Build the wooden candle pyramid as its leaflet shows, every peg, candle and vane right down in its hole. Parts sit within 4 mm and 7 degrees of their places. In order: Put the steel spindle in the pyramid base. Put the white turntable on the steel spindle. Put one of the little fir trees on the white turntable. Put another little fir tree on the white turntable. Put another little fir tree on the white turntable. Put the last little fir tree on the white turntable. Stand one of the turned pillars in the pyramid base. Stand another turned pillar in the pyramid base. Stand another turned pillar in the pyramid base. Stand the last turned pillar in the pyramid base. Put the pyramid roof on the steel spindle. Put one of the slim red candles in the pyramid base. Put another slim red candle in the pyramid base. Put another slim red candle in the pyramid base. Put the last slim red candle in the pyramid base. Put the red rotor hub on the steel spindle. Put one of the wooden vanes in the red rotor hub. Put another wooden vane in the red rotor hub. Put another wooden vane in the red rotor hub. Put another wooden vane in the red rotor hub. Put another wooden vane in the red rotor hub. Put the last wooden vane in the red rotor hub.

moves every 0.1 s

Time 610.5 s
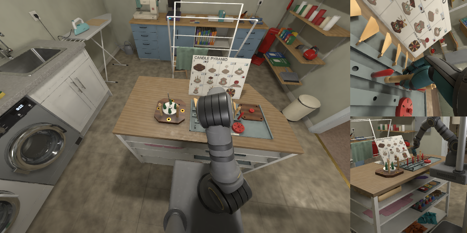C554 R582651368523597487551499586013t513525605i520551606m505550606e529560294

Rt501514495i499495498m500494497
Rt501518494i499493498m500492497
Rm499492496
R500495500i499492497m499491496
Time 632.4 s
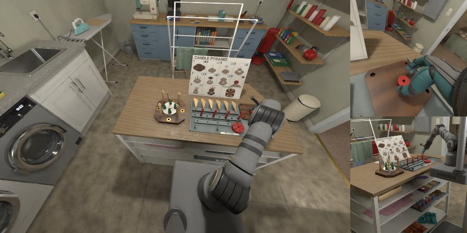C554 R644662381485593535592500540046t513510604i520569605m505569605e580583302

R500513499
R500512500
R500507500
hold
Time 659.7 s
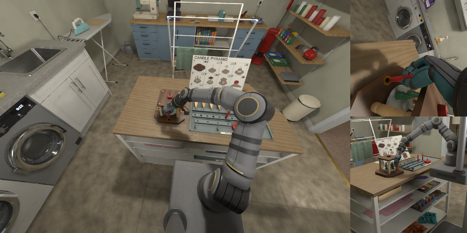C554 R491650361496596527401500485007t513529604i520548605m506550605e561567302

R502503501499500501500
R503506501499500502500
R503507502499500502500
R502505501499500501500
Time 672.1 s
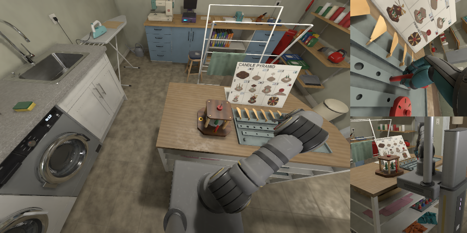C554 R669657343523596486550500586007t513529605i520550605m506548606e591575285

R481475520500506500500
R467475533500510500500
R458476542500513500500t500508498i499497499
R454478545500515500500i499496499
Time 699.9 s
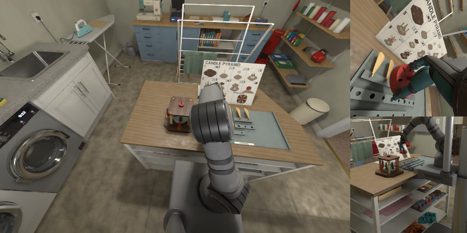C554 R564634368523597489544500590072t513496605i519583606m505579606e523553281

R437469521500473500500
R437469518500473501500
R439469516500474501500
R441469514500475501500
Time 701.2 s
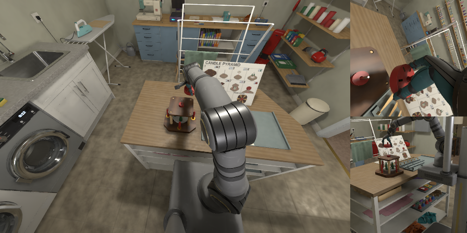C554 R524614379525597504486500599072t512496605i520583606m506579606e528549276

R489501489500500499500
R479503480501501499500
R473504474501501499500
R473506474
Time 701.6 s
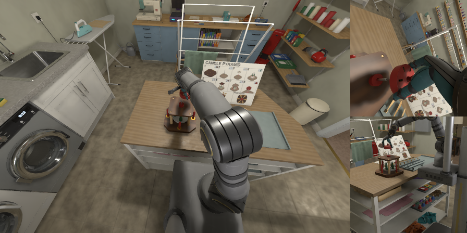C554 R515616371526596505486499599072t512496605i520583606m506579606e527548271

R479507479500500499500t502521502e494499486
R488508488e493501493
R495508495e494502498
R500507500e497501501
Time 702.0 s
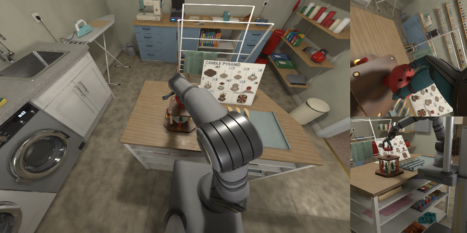C554 R511619367527596505486499599072t513496605i520583606m506579606e525547268

R502505501
R502505501
R501506500
R500507500
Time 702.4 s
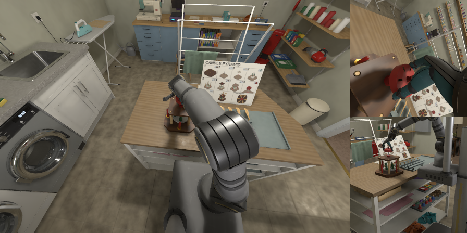C554 R511621367527596505486499599072t513496605i520582606m506579606e524548269

R500508500
R500508501
R501507501
R501504501
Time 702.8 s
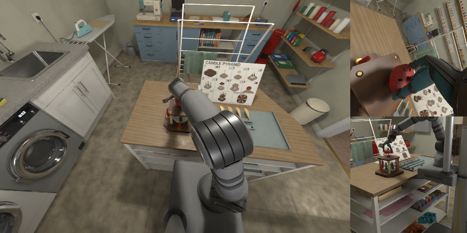C554 R511624367527596505486499599072t513496605i520582606m506579606e523549269

hold
R501501500t500520502i499495501m500490500
hold
hold
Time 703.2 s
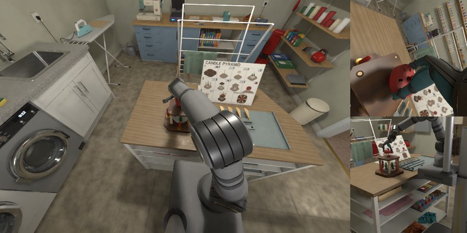C554 R510624367527596505486499599072t513496605i519583606m505579606e522549269

Rt500510502i500497501m500495500
Rt501500500i501500500m500500499
Rt501499500i500501500m500501500
Rt501499500i500502500m500501500
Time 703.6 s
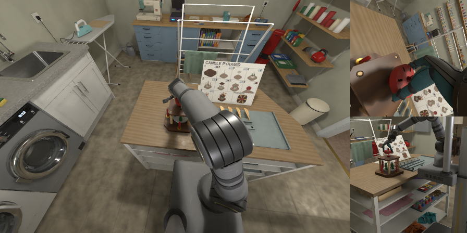C554 R510624367527596505486499599077t513493604i520584606m505581605e523549269

Rt500499500m500502501
Rt500499500m500503500
Rt500499500m500503500
hold
hold
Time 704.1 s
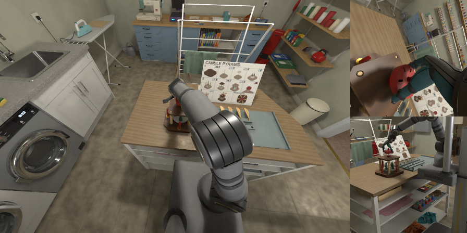C554 R510624367527596505486499599081t513491604i520583606m505584606e522549269

Rm500501500
Rt501500500
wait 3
Rt500501500
hold
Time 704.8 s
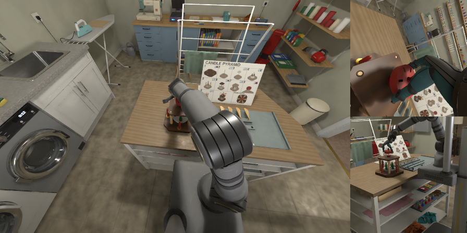C554 R510624367527596505486499599080t514491604i520583606m505585606e522549269

hold
hold
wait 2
R500496500
R498490500
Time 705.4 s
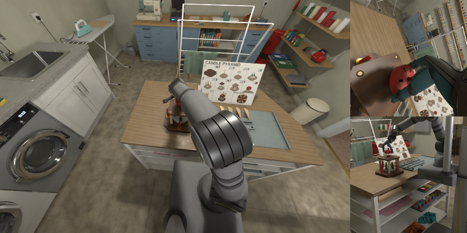C554 R510624367527596505486499599080t514491604i520583606m505585606e523549269

R505485506500496500500t500499500m500502500
R520483515499487501500t499499500i500504499m500505500
R536487523498479502500t499499500i500505499
R546493526499474503500
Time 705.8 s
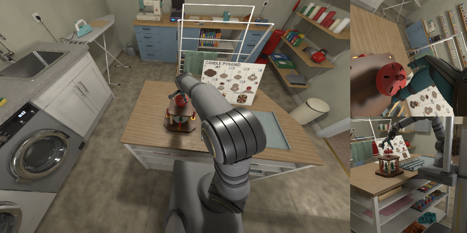C554 R516619372525596507473500596081t513490603i520586605m505589606e529547272

R550500525499472503500i500503499
R552507519499470503500
R552515510498468503500
R549524498498466504500
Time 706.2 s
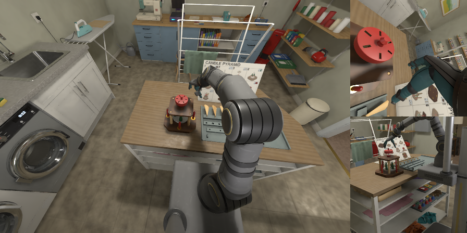C554 R532620379520597512443501582081t513490603i520588605m505589606e541549280

R545531488498466504500
R542537480498466503500
R540541477498467502500
R535545479498469502500
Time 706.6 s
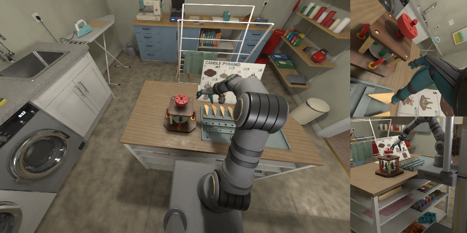C554 R550634373508598516411500545081t513490603i520589605m505589606e552554289

R528548485498473501500t500499500e520527530
R519549492498479501500
R512545497498484500500
R506535500499490500500
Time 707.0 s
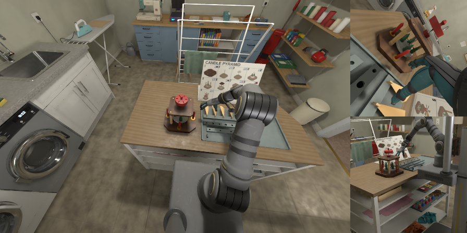C554 R558652369502599515401499517081t513489603i520589605m505589606e559564300

R502523501499494499500
R501511501
hold
hold
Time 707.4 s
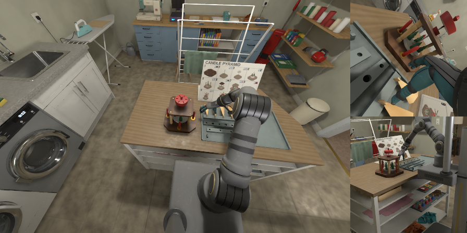C554 R559658369502599514401500511081t513489603i520589605m505589606e560568303

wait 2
R500500500m500498500
Ri498501500m499480498
Ri495501499m499461486
Ri494500499m500454466
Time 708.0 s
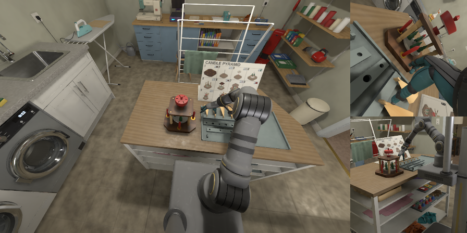C554 R559658369502599514401500512072t513489603i516589604m504559598e560568303

Rm501468461
Rm501486472
hold
Rm500499496
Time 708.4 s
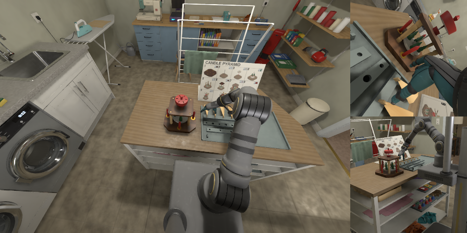C554 R559658369502599514401500512061t513489603i513589604m505537564e560568303

hold
Rt500501500i499499501m500500499
R500504499t500506502i499487502
R500510498t500511501i500482501
R500515498500499500500t500515501i500486501
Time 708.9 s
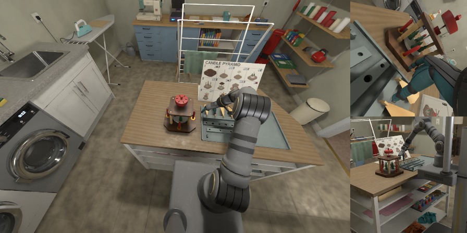C554 R559660369502599514401500511050t513494605i513577606m505536563e560568303

R500516499i500490500
R500513500t500510500i500489500
Rt500511500i500489500
Rt500511500i500488500
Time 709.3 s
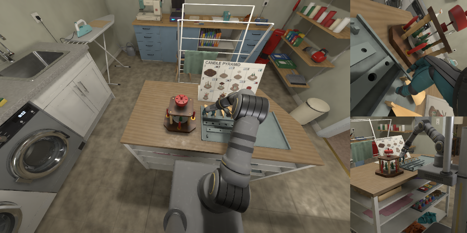C554 R559665369502599514401500511031t513507605i513565605m505536563e561571305

Rt500509500i500489500
Rt500509500i500494500
Rt500511500i500495500
Rt500502499i500496499
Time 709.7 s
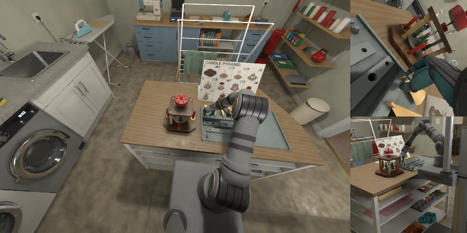C554 R559665369502599514401500511012t513521605i513554606m505536562e561571305

Rt500507498i501489497m500500498
Rt500504500i501495500m500501500
Rt500503501
Rt500502500i500499501m500500501
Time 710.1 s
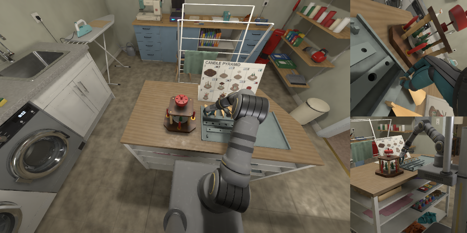C554 R559665369502599514401500511004t513526605i514547605m505537562e561571305

Rt500505500i500496500
Rt499506500i500495500
Rt500505500
Rt500505500i500500499
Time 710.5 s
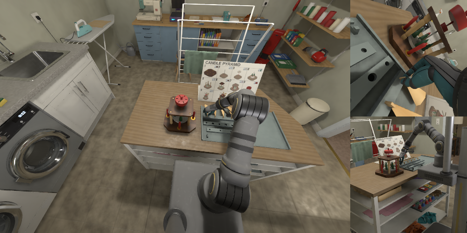C554 R559665369502599514401500511000t513530605i514545606m505537562e561571305

Rt500503499i501495499
Rt501507498i502491497m500500498
Rt501508497i502489496m500500497
R500497500
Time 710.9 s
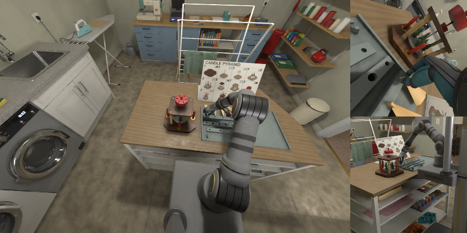C554 R559665369502599514401500511000t513532605i514544606m505537561e561571305

R501489500m500500497
R498479503501503500500
R491466511501511500500i501491497m500500497
R482458520500521500500
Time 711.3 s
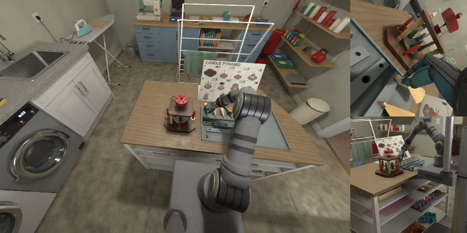C554 R558658371503599515401500516000t513531605i514543605m505537558e559567302

R476456529500529500500
R472457533501533500500t501509497m500500498
R471457533501535500500
R469457529501535500500
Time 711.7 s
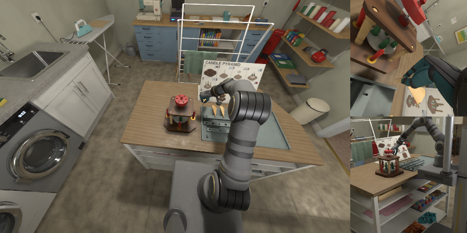C554 R548641382509599513416501554000t512532604i514543606m505537555e550559297

R469457521501535500500m500500498
R467457510501536500500
R466456497501536500500e461482468
R465455484501535500500m500501499
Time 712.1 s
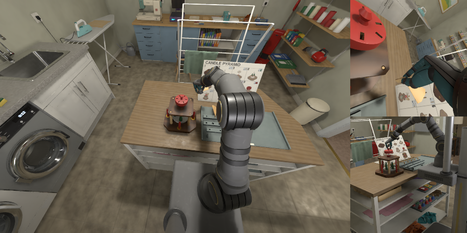C554 R537627387513599509444500583000t512532604i514543606m505537554e538553288

R464456471501534499500
R466460462500534499500
R468468459500534499500
R475480464500530499500
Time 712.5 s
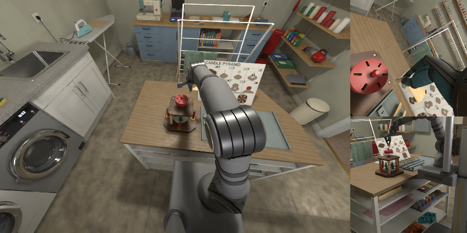C554 R522610374516599502490499600000t512532604i514544606m505538553e528547271

R486497475500523499500
R495509486499514499500
R500509494499507499500
R501504498
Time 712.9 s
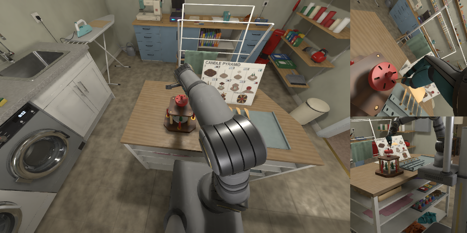C554 R518611367517599499512499599000t512532604i514544606m505538553e525547266

hold
hold
R501502499502503499500
R500504498505506499500
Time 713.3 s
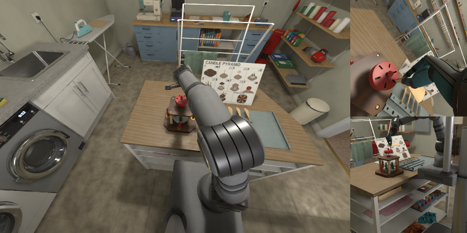C554 R518611366518598500515497599000t512532604i514544606m505538553e525547266

R499505497508509499500
R500505497508509499500
R501506499
R501507501502502499500
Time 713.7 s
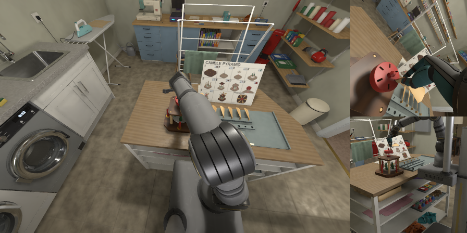C554 R518613366519598506524489596000t512532604i514544606m505538553e521548263

R502507502t503508498
R501506501
hold
hold
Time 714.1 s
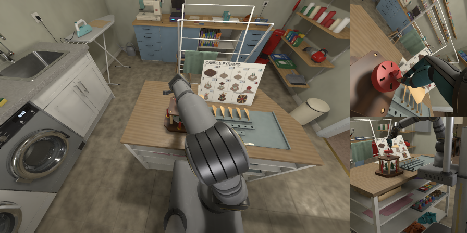C554 R518615366519598507524489596000t513532605i514543606m505538553e519549263

hold
R501502501
R501504501
R501506500
